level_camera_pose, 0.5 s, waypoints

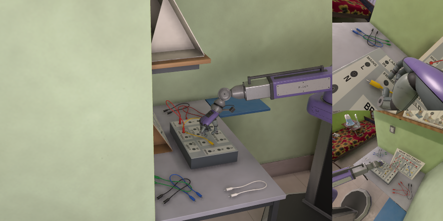R 220 1022 1648, 8 99 -8, -88 4 -47, 8, tips 18 28 104, 18 68 105, 6 36 86, -9 31 79, -18 32 70. Base. Camera 1928, 0 47 88, 100 0 0
R555755662508599492412504453008t500500500i500500500m500500500r500500500l500500500 B500500500

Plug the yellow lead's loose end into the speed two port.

R557765658509599493414504448008t499500501r499500498
